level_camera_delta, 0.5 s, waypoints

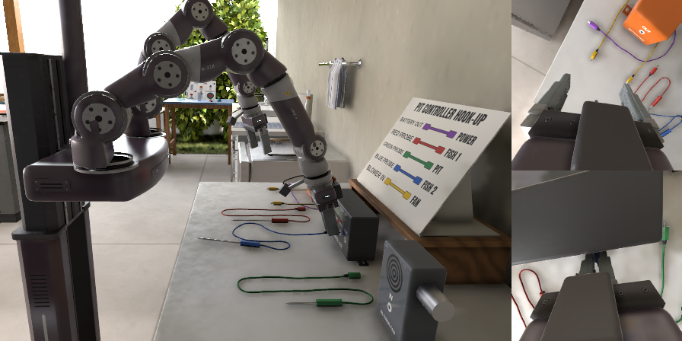R 205 388 897, 31 95 2, 6 0 -100, 13. L 24 270 1335, 27 95 13, 44 0 -90, 94. Base. Camera 444, 1 26 97, 100 -3 0

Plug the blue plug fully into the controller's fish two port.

R510500500500500499487 L500500500 B500500500
